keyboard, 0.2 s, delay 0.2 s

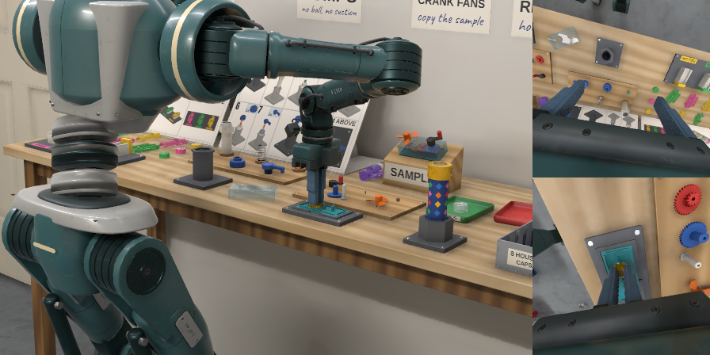R 112 528 1792, 1 100 -1, 64 0 77, 10. L -176 257 2068, 0 100 0, -77 0 64, 110. Base. Camera 562, 0 26 97, 100 -1 0

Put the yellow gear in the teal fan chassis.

R> z13
